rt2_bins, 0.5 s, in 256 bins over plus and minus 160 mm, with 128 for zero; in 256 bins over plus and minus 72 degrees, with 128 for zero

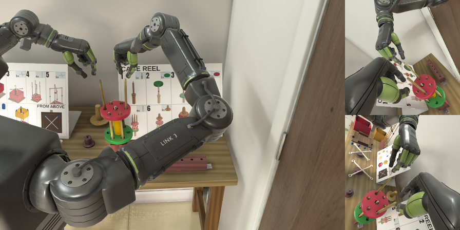R 508 -44 361, 2 19 -98, 13 97 19, 5, tips 15 32 125, 15 61 126, 6 44 74, -10 40 66, -21 39 59. L 461 62 360, 13 -26 -96, -43 85 -29, 5, tips 15 -33 124, 16 -63 125, 6 -43 74, -10 -40 66, -22 -39 59. Base. Camera -232 -503 836, 74 30 -60, 38 -93 1

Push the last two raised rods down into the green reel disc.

0 127 128 128 137 127 128 254 128 132 128 129 122 128 128 128 128 128 128 128 128 128 128 136 110 131 128 128 128 255 128 124 128 128 131 128 128 128 128 128 128 128 128 128 128 128 128 128
